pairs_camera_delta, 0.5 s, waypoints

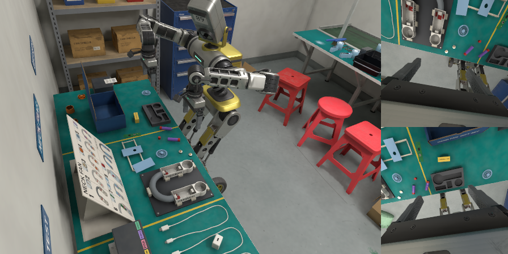R -210 -248 1371, -8 76 65, -44 -61 66, 110. L 4 -39 1156, -8 76 65, -44 -61 66, 110. Base. Camera 983, 8 -76 -65

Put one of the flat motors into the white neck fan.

R: position x=+0 y=+0 z=+0 | L: position x=+0 y=+38 z=+43 grip=-43 | base forward=+0 left=+0 turn_left=+0.0
